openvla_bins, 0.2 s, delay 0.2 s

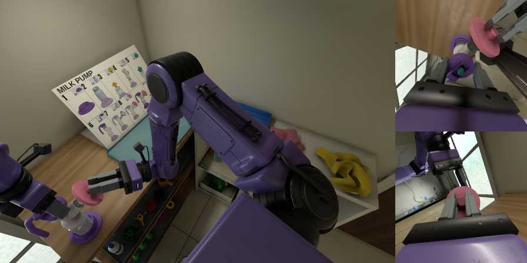R -287 149 501, -86 17 -48, -50 -49 72, 22. L -363 189 453, 0 65 76, 94 25 -22, 58. Base. Camera 1402, 0 -66 -76

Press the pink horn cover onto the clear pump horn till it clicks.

128 128 128 128 128 128 23 128 128 128 128 128 128 123 128 128 128
